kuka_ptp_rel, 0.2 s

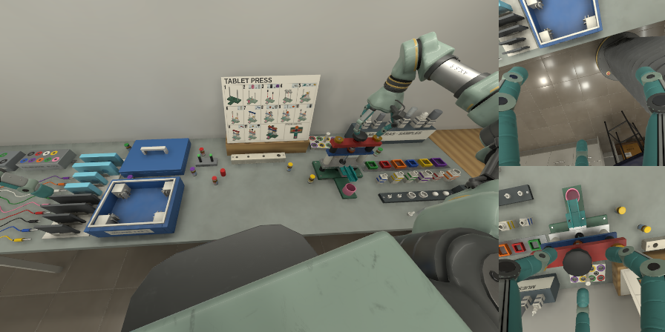R joints 100 77 -93 78 -129 119 105, 432 -592 290, 0 0 -100, 82 58 0, 71, tips 0 -44 147, 38 20 146, -36 23 146. L joints 131 67 -95 122 -111 139 -83, 328 329 451, 0 0 -100, 0 -100 0, 142, tips 0 82 147, 71 -41 147, -71 -41 147. Torso joints 472. Base. Camera 97 -25 682, 59 -20 -78, -31 -95 0

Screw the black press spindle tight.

R: PTP_REL {A1 1.34, A2 2.74, A3 0.62, A4 7.19, A5 -1.15, A6 2.87, A7 2.86}
R: GRIP(88.5)
R: SET_thumb({thumb_x 0.0, thumb_y -5.9, thumb_z 0.1})
R: SET_index({index_x 4.5, index_y 4.0, index_z 0.0})
R: SET_middle({middle_x -5.6, middle_y 3.4, middle_z 0.0})
L: PTP_REL {A1 -0.03, A2 -0.02, A3 -0.03, A4 -0.06, A5 -0.02, A6 -0.02, A7 -0.04}
